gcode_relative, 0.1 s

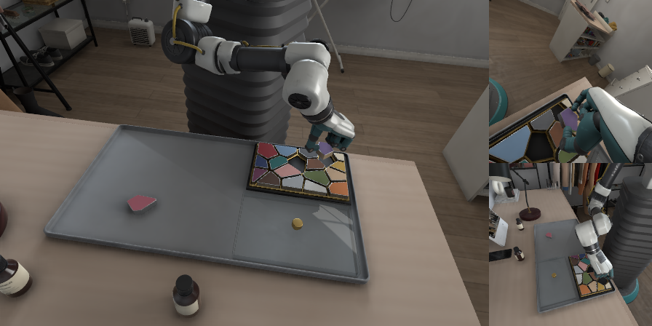R 380 -244 67, 0 -1 -100, 61 79 0, 20, tips 17 22 107, 17 70 108, 6 45 63, -10 43 56, -22 42 51. Base. Camera 498 -823 544, -37 62 -70, 83 55 5

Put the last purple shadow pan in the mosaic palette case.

G91 G1 X1.4 Y3.5 Z-4.3 A0.0 B0.0 C0.0 S4.8
